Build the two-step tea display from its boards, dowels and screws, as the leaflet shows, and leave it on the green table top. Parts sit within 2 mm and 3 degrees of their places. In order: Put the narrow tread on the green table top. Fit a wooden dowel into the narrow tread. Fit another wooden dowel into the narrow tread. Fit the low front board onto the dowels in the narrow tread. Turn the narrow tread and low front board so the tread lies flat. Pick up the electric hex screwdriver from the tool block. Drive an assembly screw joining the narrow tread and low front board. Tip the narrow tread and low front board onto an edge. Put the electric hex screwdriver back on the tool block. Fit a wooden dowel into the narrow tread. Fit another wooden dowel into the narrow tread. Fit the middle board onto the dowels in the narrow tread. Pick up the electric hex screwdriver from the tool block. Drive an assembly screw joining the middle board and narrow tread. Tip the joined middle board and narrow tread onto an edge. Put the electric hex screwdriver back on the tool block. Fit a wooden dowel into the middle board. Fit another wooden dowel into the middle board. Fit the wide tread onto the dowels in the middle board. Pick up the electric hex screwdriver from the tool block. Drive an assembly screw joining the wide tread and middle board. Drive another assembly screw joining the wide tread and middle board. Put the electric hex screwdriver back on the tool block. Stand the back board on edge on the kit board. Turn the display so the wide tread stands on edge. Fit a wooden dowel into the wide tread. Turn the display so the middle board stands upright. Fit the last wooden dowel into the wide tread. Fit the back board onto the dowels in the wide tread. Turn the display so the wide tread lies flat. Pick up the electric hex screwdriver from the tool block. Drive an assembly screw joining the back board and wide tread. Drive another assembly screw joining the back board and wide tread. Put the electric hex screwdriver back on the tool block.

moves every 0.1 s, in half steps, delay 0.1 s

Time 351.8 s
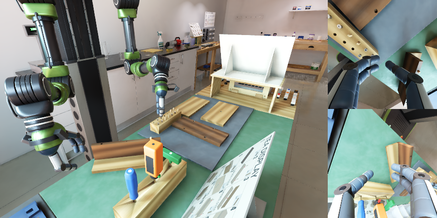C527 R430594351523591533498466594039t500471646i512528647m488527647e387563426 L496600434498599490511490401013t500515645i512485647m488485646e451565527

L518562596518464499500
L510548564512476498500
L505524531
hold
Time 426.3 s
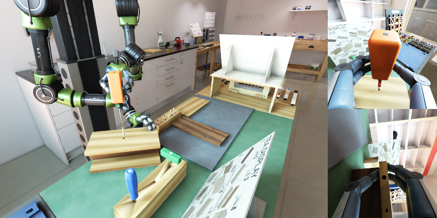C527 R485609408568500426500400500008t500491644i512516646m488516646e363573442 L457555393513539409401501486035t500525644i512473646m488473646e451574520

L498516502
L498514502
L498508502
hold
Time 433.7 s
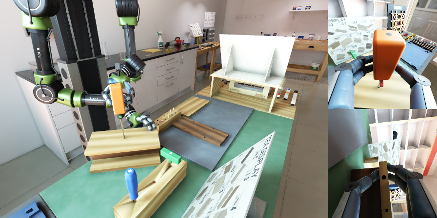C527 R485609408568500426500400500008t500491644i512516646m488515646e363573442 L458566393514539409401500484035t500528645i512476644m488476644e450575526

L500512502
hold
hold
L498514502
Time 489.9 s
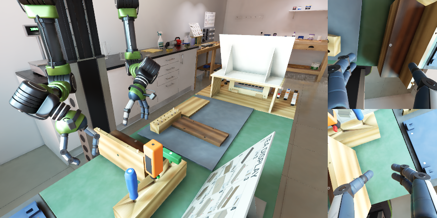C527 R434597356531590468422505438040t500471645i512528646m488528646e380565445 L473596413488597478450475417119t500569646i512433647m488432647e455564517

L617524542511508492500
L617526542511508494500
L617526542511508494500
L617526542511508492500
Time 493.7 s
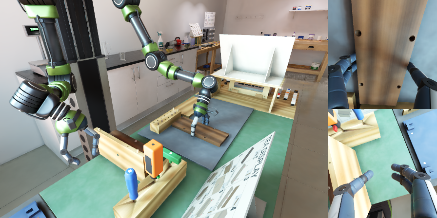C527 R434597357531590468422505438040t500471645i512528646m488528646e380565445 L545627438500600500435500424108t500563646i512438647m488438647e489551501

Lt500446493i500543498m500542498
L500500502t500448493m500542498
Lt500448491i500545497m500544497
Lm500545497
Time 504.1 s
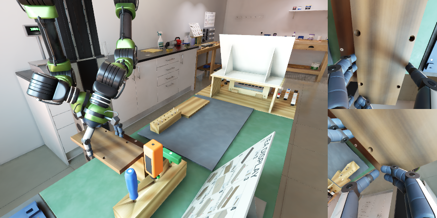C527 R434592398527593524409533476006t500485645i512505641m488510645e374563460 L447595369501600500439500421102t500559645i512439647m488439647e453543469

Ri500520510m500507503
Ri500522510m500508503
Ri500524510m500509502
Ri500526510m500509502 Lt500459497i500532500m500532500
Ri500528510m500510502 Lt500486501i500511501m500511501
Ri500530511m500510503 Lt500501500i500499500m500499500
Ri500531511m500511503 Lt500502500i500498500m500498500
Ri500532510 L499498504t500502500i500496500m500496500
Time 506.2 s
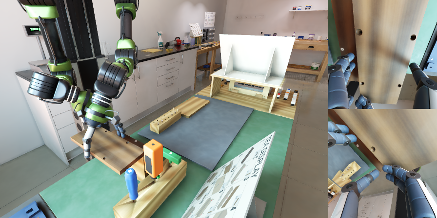C527 R435591399528593523409534476010t500485645i512509643m488514647e374563461 L448595370500600500439500421124t500571645i512430647m488430647e453543470

Ri500539508 L511430510
L534420529495502495500
R499518504t500497500i500542507m500514502 L559428552491502493500
R499494504i500543507m500514502 L578440569489502490500
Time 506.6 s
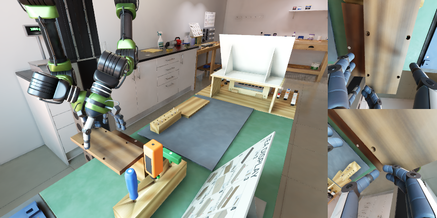C527 R435591398528593523409534476011t500485645i512509643m488515646e374563461 L450585372501600499439499421124t500571645i512430647m488430647e453544471

R502468500t500499500i500525507m500507501 L585448576488502488500
R521458485502498502500t500508498i500503503m500493499 L591458579486502486500
R546460465498496500500t500521491i500480494m500477493 L593468581484502483500t500496500i500504500m500504500
R573472444492494497500t500532481i500462484m500467486 L595482579481502479500t500488500i500512500m500511500
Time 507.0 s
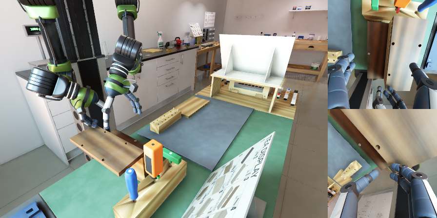C527 R436587397527593524409533476024t500484645i512528649m488522648e375564458 L465575384507599490438497422124t500571645i512430647m488430647e457552483

R589486433490492497500t500530478i500466482m500470484 L595498577478502474500t500488500m500511500
R598498426490492497500t500484508i500508504m500510504 L590518571476502470500t500489500i500511500m500511500
R601500424490492497500 L576534558475502466500t500489500i500511500m500511500
R601500424489494494500t500481509i500512505 L551560536475502464500t500489500i500511500m500511500
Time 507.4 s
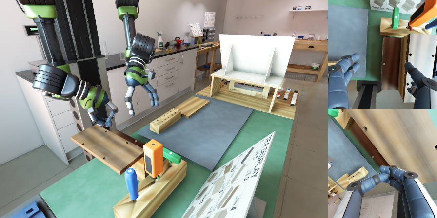C527 R451584386527594521410533470000t500502636i512503641m488502642e382565441 L482574397521595476436495423099t500558646i512443647m488442647e458559498

R599500422489494494500 L524584512477502464500t500489500i500511500m500511500
R599500422489494494500t500497501 L498602488481502469500t500489500i500511500m500511500
R592502427489494494500 L480604473484502473500t500495500i500504500m500503500
R569518446490494497500 L479574477t500479497i500516498m500515498
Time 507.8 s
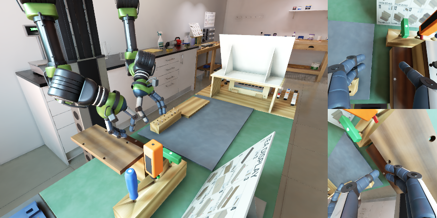C527 R471584369529594517413533463013t500484645i512515646m488514646e395561421 L489590399541583462434499425069t500543646i512457647m488457647e453564515

R541536468 L486536488t500498500i500501500m500501500
R516540488 Lt500481496i500516498m500516498
R504534499 L495500503498500500500t500507501i500496501m500497501
R499530504 Li500496500m500497500
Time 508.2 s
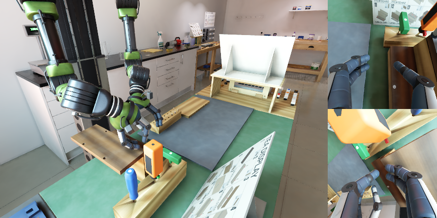C527 R479590363529594515414533461013t500484645i512515646m488514646e398560418 L487596396545579460434500425051t500533645i512465646m488464646e452564516

R499532504m500501501
R499528504i500503502m500503502 L502500500
R501522504t500497500i500508503m500508503
R503502507i500511504m500511504
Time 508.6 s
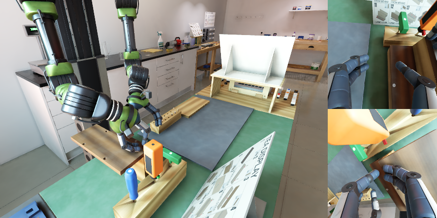C527 R478592363530594513414533460008t500484645i512509644m488509644e398560418 L486596397546579459434500425061t500539646i512462646m488462647e452564516

R505480507t500498500i500513505m500513505
R503460507i500513505m500513505
R497448504i500511504m500511504
R495458503i500501500m500501500
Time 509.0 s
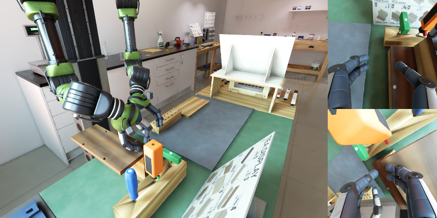C527 R479589363529595514414532460020t500482645i512519648m488519648e399560418 L487597396545579459434499425061t500540646i512461646m488461647e452564516

R495478503i500496498m500496498
Ri500495498m500495498
Ri500496499
hold
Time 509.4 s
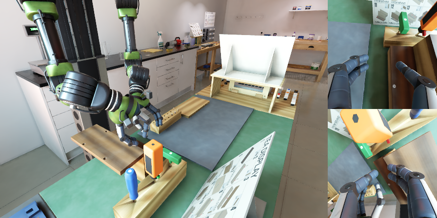C527 R479584363530594514414533461020t500482645i512519647m488519647e399559417 L486596397546579459434499425061t500540646i512461646m488461647e452564516

Rm500499500
hold
R494480489t500493500i500507500m500506500 L495484491495500493500
R487452464498502498500 L491460468485502481500
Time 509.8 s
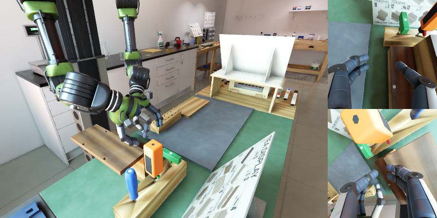C527 R479584363530594514414533461018t500482645i512517647m488518647e399559417 L487596397545579459434499425061t500540646i512461646m488461647e452564516

R481424440t500495500 L485446439474502472500
R477414428499502496500i500502500 L481454412471504467500
R475412427501502496500 L476472393471504467500
R475412427 L476486381472504469500
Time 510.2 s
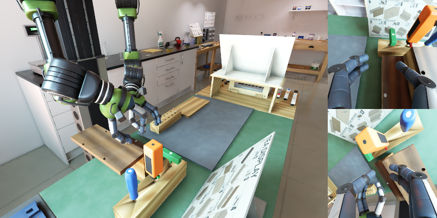C527 R476573354531594513414534461031t500476646i512523647m488523647e401556409 L485589387555566450433500426061t500540646i512461646m488461647e452563512

R477410428498502498500 L474494377472502471500
R477410428498504498500 L475498375474502472500
R481426442 L477500399479504479500
R488456470 L484500443
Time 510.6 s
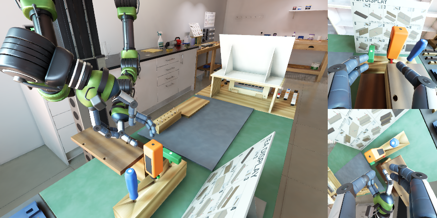C527 R471556339534593512414536463031t500476646i512523647m488524647e404547394 L481587361566543439432500427061t500540646i512461646m488461647e450557493

hold
hold
hold
R499498504 L500498502500500500500
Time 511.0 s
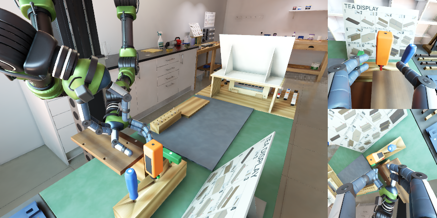C527 R470552336534593512414536463031t500476646i512523647m488524647e404546392 L479587356567539437431500428061t500540646i512461646m488461647e450556491

hold
hold
hold
hold
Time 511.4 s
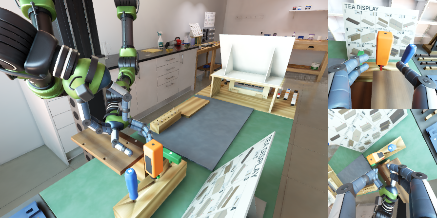C527 R470552336534593512414536463031t500476646i512523647m488524647e404546392 L479587356567539437431500428061t500540646i512461646m488461647e450556490

hold
hold
hold
L519508483502498500500
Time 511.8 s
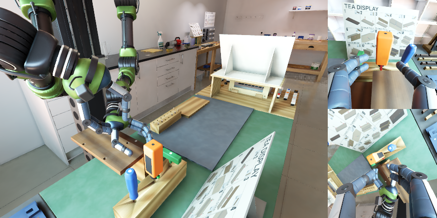C527 R470552336534593512414536463031t500476646i512523647m488524647e404546392 L479587356567539437431500428061t500540646i512461646m488461647e450556491

L536516465504498501500
L545518458504498503500
L540520466
L535518471
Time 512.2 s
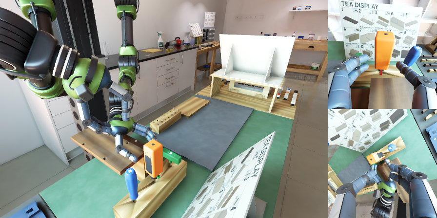C527 R470552336534593512414536463031t500476646i512523647m488524647e404546392 L484589351567541438432501427061t500540646i512461646m488461647e452553484

L530516476
L519508485
R499498504
hold
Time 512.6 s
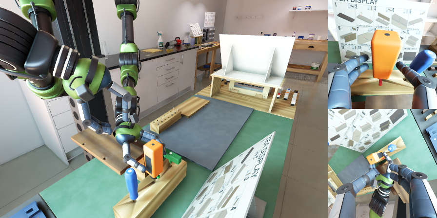C527 R470552336534593512414536463031t500476646i512523647m488524647e404546392 L490593346567541438432501427061t500540646i512461646m488461647e455548477

L499498504t500496500i500504500m500504500
Lt500488500i500512500m500512500
Lt500488500i500512500m500512500
Lt500487500i500512500m500512500
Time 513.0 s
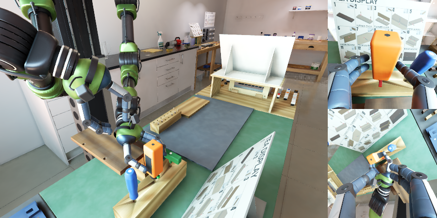C527 R470552336534593512414536463031t500476646i512523647m488524647e404546392 L490593345567541438432501427053t500536646i512465647m488465647e455548477

Lt500495498i500503499m500504499
Lt500480493i500514496m500514496
Lt500465483i500527490m500527490
Lt500457475i500535485m500536484
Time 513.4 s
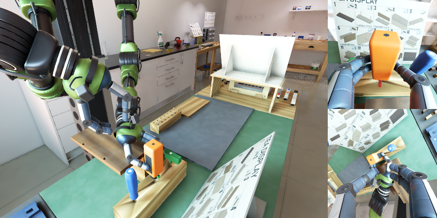C527 R470552336534593512414536463031t500476646i512523647m488524647e404546392 L490593346567541438432501427037t500527645i512473646m488473646e455548477

Lt500459476
Lt500460477i500537484m500537484
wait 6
L497496504
hold
hold
hold
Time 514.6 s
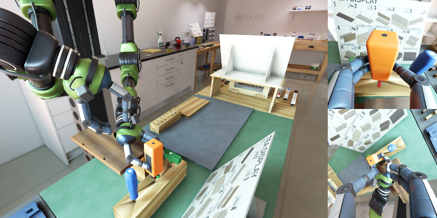C527 R470552336534593512414536463031t500476646i512523647m488524647e404546392 L490593346567541438432501427035t500524644i512473646m488472646e455548477

R480512475486494496500 L498464502
R460526445473486492500 L500432502
R444536427463482490500 L500408502
R441536426461482490500 L499404504
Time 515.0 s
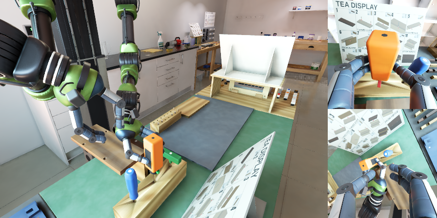C527 R466555329536593505417534455031t500476646i512523647m488524647e402547392 L490586345567541438432501427035t500524644i512473646m488472646e455549478

R444536431461482490500 L500400512500498500500
R447534435461480490500 L504398525500496498500t500461478m500538483
R453532440461480490500 L509396546500492500500
R454528444461480490500 L513396563498490500500
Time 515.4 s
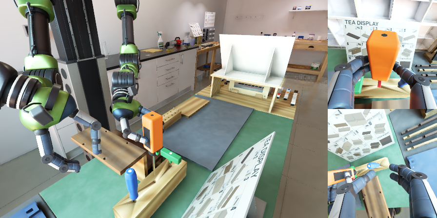C527 R456562316543590487426527438031t500476646i512523647m488524647e397547390 L490569348568542439433501426035t500524644i512473646m488473646e454551480

R455526451461480492500 L514396577498488500500
R456524455461478492500 L514400583498486498500
R459524461463478492500 L515406589500484498500
R463522466463478492500 L516414594500484498500
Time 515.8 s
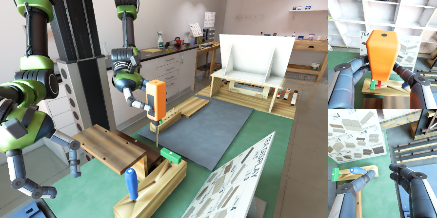C527 R449567306550582473436514424031t500476646i512523647m488524647e392547390 L493551361572541444438501421035t500524644i512473646m488473646e454554487

R466522472463478492500 L519422602500484500500
R467520477463478492500 L520432608500482500500
R468520483463478492500 L521446616498480500500
R470516487463478492500 L522458619498480498500
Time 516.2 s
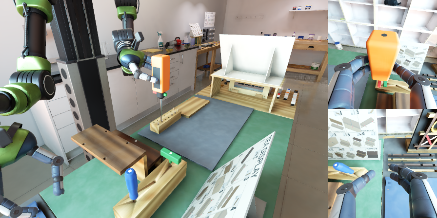C527 R443572300559572463448498415031t500476646i512523647m488524647e389548390 L497537379577541451446501416035t500524644i512473646m488473646e453558494

R471516491463478492500 L522472623500480498500
R472516496463476492500 L521480625500480498500
R474516500465476493500 L523492627500480498500
R473516504465476493500 L523502627500480498500t500461479
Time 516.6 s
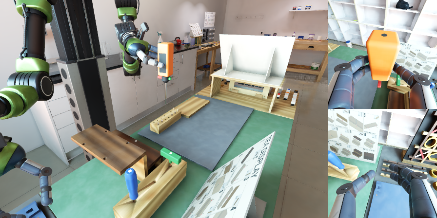C527 R438575298568559457461480410031t500476646i512523647m488524647e385549392 L501532401582540460456501410035t500524644i512473646m488473646e452562506

R476514510465476493500 L523512625500480500500
R477514515465474493500 L521520625500480500500
R479514521465474493500 L522530621498480498500
R476514523465474493500 L522542619500480498500
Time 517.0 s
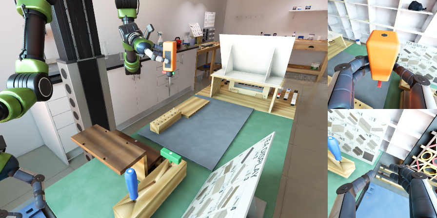C527 R434578299578546457473462411031t500476646i512523647m488524647e383551394 L505535423586540470467500406035t500524644i512473646m488473646e450565522

R478514527465476493500 L521556613500480498500
R479514531465474493500 L520566608500482500500
R480514535465474493500 L517576600500484500500
R480514539467474493500 L516584594500486500500
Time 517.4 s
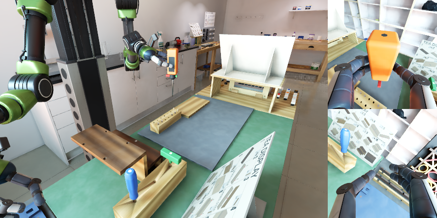C527 R430580304586533461485444419031t500476646i512523647m488524647e380553397 L509545443590540480478500402035t500524644i512473646m488473646e446564543

R481514544467474493500 L515592587500486498500
R481514548467472493500 L514596583500486498500
R482516552467472493500 L512600577498488498500
R483516556467472493500 L511596571498490500500
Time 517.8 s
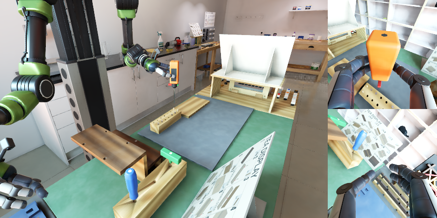C527 R427583312593521471495428430031t500476646i512523647m488524647e378555401 L512562459591539488487500401035t500524644i512473646m488473646e439559562

R485516560467472491500 L507566548500494500500
R486518565467472491500 L502530525
R487518569467472491500
R487520573467472491500 Lt500462480i500537483m500538482
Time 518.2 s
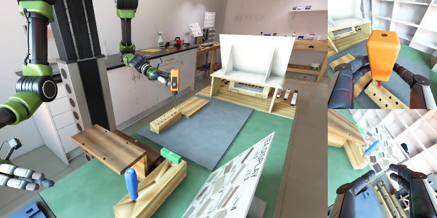C527 R424586323598511485501415447031t500476646i512523647m488524647e377558407 L513573466592539491490500401035t500524644i512473646m488473646e434555570

R488520579467472491500
R489520583469472491500
R493520588469472491500
R492520592469470491500
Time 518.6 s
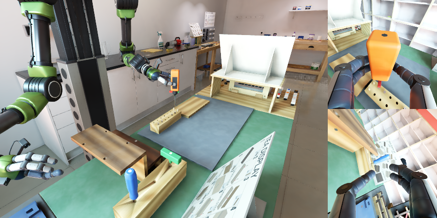C527 R422590337600504500504406465031t500476646i512523647m488524647e377561415 L513573466592539491490500400035t500525644i512473646m488473646e434555570

R494522594467470491500
R495524598467470491500
R499526601467472489500
R503524602471472490500
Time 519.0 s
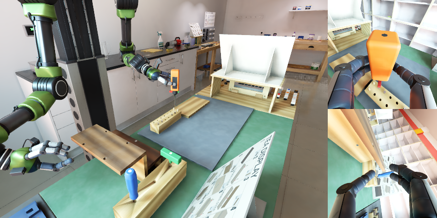C527 R421594354598501518503401486031t500476646i512523647m488524647e378563425 L513573466592539491490500400035t500525644i512473646m488473646e434555570

R523518585477478492500
R545510564484486496500
R554504541
R551500526
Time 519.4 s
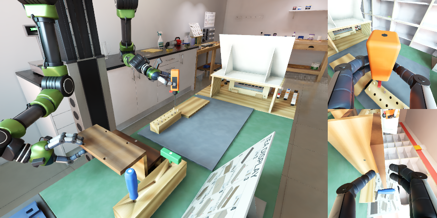C527 R427597369595500530500400500031t500476646i512523647m488524647e380565436 L513573467592539491490500400035t500525644i512473646m488473646e434555570

R532498515
R513498506 L498498502
hold
Rt500504500i500495500m500495500
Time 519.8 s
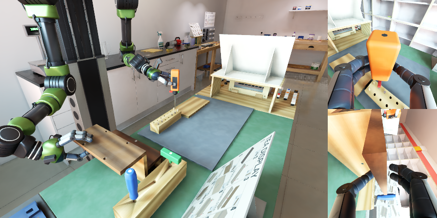C527 R432597371595500530500400500031t500476646i512523647m488524647e380565439 L514573467592539491490500400035t500525644i512473646m488473646e434555570

Rt500505500m500494500
Rt500505500i500494500
Rt500505500i500494500m500494500
Rt500505500i500494500m500494500
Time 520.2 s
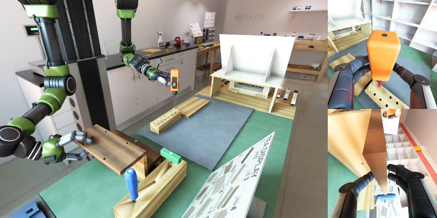C527 R432597371595500530500400500021t500481646i512518647m488518647e380565439 L513573467592539491490500400035t500525644i512473646m488473646e434555570

Rt500505500i500494500m500494500
Rt500505500i500494500m500494500
Rt500501500i500498499m500498499
Rt500516492i500486494m500486494 Lt500462481
Rt500531480i500474486m500474486
Rt500540470i500465479m500465479
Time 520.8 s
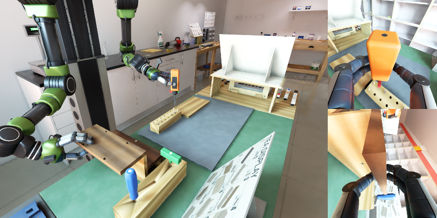C527 R432597371595500530500400500011t500486645i512513647m488513647e380565439 L513573467592539491490500400035t500525644i512473646m488473646e434555570

hold
Rt500537473
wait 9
L498500500
hold
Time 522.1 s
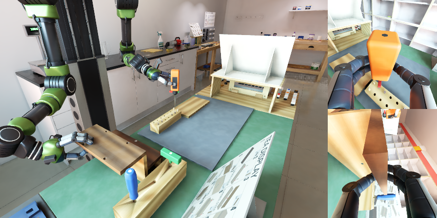C527 R432597371595499530499400500008t500488644i512513646m488513646e380565439 L514573467592539491490500400035t500525644i512473646m488473646e434555570

hold
hold
L498506500
L498514500502500500500
L498518498
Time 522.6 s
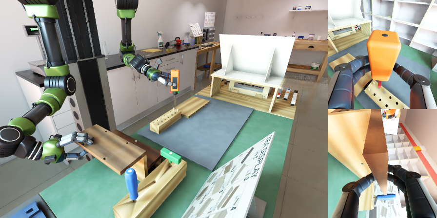C527 R432597371595499530499400500008t500488644i512513646m488513646e380565439 L514574466592539491490500400035t500525644i512473646m488473646e434555570

L498518498502500498500
L498516498
L496512499
L496508499500500500500
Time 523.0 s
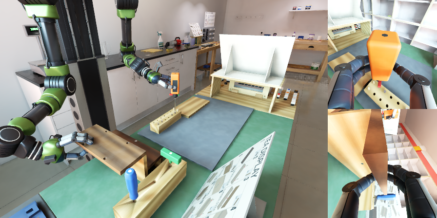C527 R432597371595499530499400500008t500488644i512513646m488513646e380565439 L514578466592539492490502401035t500525644i512473646m488473646e435555569

L496508501
L496508501
L495508503
L497508504t500462482i500537482m500538481
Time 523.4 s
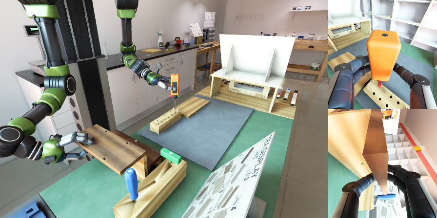C527 R432597371595499530499400500008t500488644i512513646m488513646e380565439 L513579465592538491490502401035t500525644i512473646m488473646e435555569

hold
hold
hold
Lt500459480i500535484m500536483
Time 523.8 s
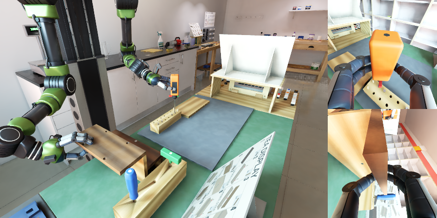C527 R432597371595499530499400500008t500488644i512513646m488513646e380565439 L513579465592538491490501401035t500526645i512474645m488475645e435555569

hold
hold
hold
hold
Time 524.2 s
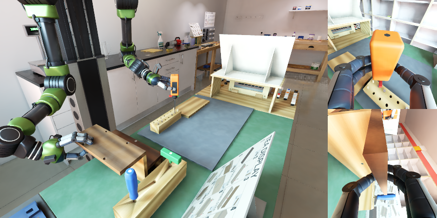C527 R432597371595499530499400500008t500488644i512513646m488513646e380565439 L513579465592538491490501401035t500527645i512475645m488475645e435556569

hold
hold
hold
hold
